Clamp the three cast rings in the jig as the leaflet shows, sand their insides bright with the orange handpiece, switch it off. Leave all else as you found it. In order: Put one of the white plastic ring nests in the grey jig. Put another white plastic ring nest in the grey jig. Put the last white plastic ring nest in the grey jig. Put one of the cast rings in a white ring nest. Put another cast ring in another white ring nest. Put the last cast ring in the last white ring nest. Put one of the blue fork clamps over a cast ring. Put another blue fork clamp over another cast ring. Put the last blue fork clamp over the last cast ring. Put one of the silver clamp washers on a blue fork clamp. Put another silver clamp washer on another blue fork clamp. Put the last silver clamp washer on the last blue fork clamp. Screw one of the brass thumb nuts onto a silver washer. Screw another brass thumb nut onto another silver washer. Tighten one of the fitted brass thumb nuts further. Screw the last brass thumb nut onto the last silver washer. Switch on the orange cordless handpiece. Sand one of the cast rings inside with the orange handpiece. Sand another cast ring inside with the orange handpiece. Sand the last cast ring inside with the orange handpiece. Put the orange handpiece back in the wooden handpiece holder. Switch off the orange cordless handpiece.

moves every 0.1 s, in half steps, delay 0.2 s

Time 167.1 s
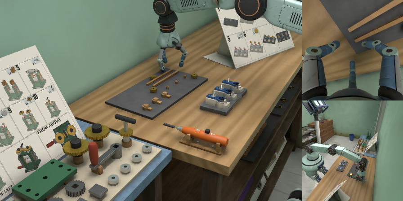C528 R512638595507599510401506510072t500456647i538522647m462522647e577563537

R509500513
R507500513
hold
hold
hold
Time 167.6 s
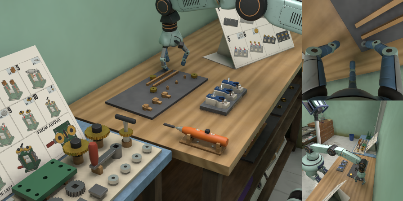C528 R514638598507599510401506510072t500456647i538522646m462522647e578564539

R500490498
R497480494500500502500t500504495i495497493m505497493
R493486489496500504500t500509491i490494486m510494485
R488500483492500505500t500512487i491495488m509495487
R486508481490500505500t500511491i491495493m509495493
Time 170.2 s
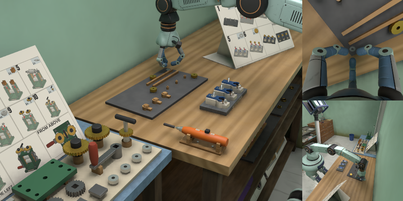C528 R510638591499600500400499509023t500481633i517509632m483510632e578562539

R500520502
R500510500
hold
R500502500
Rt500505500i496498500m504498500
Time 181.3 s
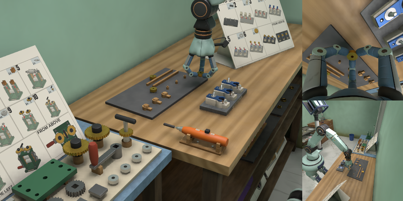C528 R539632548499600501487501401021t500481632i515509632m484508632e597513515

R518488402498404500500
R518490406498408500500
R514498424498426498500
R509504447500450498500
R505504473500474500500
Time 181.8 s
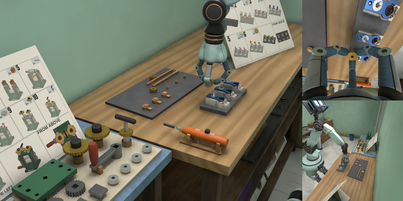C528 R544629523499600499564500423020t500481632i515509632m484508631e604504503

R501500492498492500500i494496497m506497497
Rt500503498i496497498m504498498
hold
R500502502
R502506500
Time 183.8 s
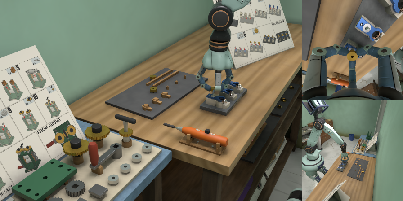C528 R546631514499600500585501448021t500481632i516508632m484508631e604503500

R498500500512502497500
hold
hold
hold
R500502502
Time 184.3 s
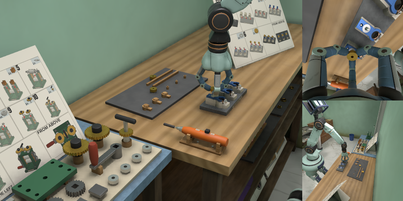C528 R546631514501600506585503447021t500481632i515509632m483508632e603504499

hold
R500504502
R500510502i495495496m506497496
R500514500t500505497i494495496m507496496
R500496502t500506497i493494495
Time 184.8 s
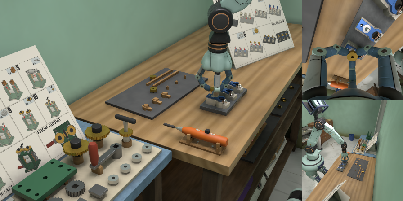C528 R546631514501600506585503447021t500481632i515509632m484508632e603504499

hold
hold
hold
hold
hold
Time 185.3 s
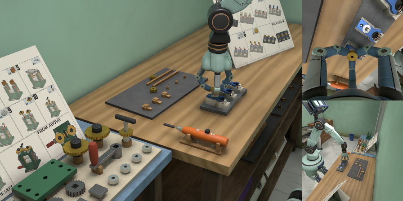C528 R546631514501600506585502447020t500481632i515508632m483508632e603504499

hold
R502500502502500502500
R502500504504500502500
hold
hold
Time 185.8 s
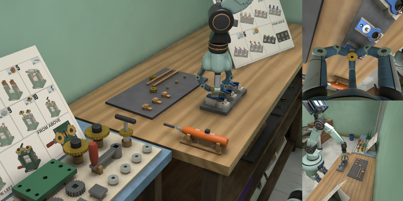C528 R546631514500600507585504447020t500481632i515508632m483508632e603504499

R502502504
R502504504
R502508504
R500500502i495495496m508497496
hold
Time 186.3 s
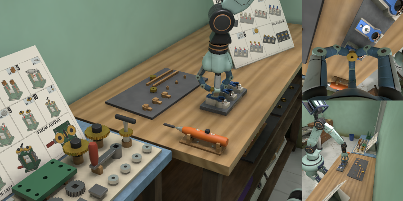C528 R546632514500600508585504447020t500481632i514508632m483508631e603504499

hold
R502498504
hold
hold
hold
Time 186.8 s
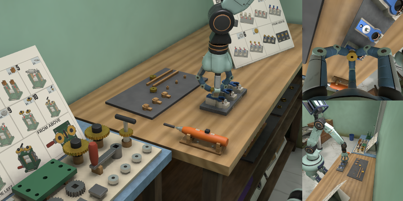C528 R546632514500600508585504447020t500481632i514508632m483508631e603504499

R502498504
R503498506
hold
R503500506
hold
R503502506
R502508504
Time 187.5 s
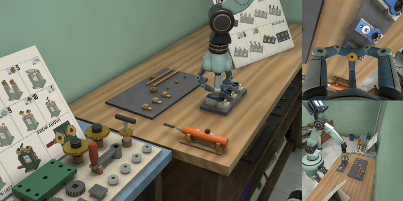C528 R546632514500600508585504447021t500481632i514508632m482508632e603504499

R500500502
R502496504
hold
hold
hold
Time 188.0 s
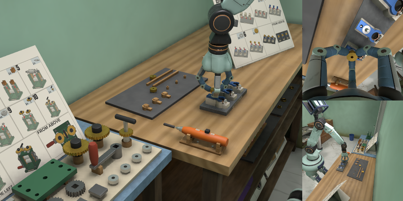C528 R546632514500600508585504447020t500481632i514508632m482508632e603504499

hold
hold
R503500506500500498500
R503498506502500496500
R503498506502500496500
R503500506
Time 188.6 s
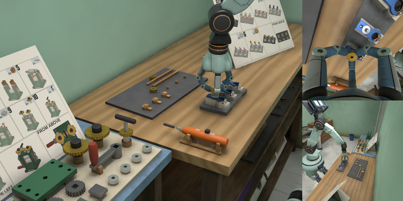C528 R546632514500600508585504447020t500481632i514508632m482508632e603504499

R503502506
Rt500506496i496495497m510497495
R503504506
R503508506
R500500502
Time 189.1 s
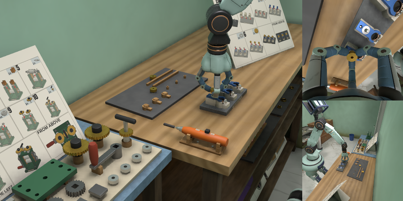C528 R546632515503600509585502447020t500482632i514508632m482508631e602504499

hold
hold
hold
hold
hold
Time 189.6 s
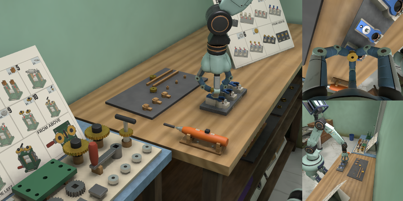C528 R546632515503600509585502447020t500482631i515508632m483509631e602505499

hold
R500498504502500498500
R500498504506500497500
R500500504
Rt500505497i494496495
R503502506500500498500
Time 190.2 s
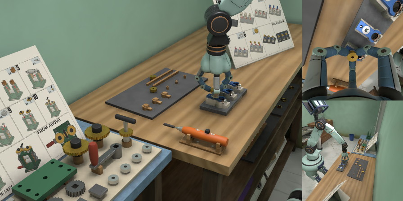C528 R546632515504599511585502447020t500482631i515508632m483509631e601505499

hold
R500504504
R500506504
R500506504
hold
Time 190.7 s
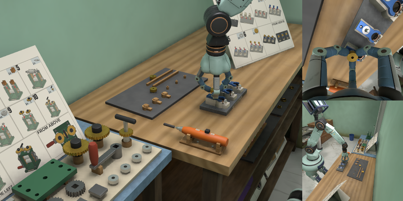C528 R546632515505599511585502447020t500482631i514509632m483509631e601505499

R500500502
hold
hold
hold
hold
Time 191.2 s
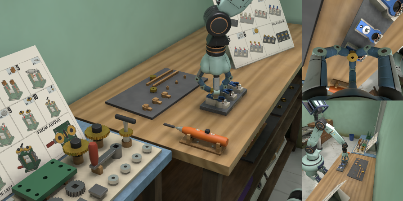C528 R546632515505599511585502447020t500482631i515509632m483509631e601505499

hold
R503502506501544506500
R503502506503586510500
R500502504505602512500
R500502504505606512500
R501500506503606512500
R501500506503606512500t500504498m508494497
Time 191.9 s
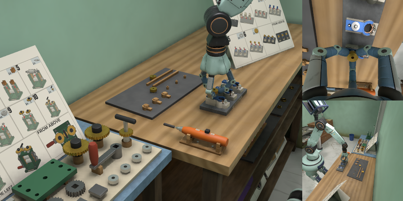C528 R546633515505599511549508413020t500483631i515509632m483510631e601505499

R500500504503606512500
R500500504505604512500i493496496m508493496
R501500506505604512500m509493494
R501500506503606514500
R501500506503606514500
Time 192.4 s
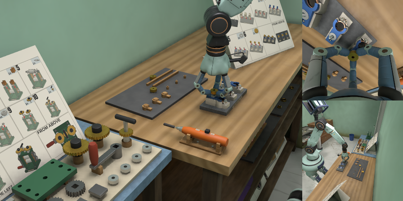C528 R546633515505599511455512412021t500483631i516509632m484511632e601505499

R501500506503604512500i491495496m507493495
R500500504503604512500
R501500506503606512500
R501500506503606512500i490497495
R501500506505606512500
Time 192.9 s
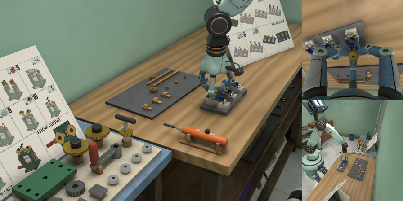C528 R546633514504599511401506489020t500483631i518509632m486510631e601505499

R503500506505604512500
R503500506503606512500
R501500506503606512500
R501500506505604512500
R501500506505604514500
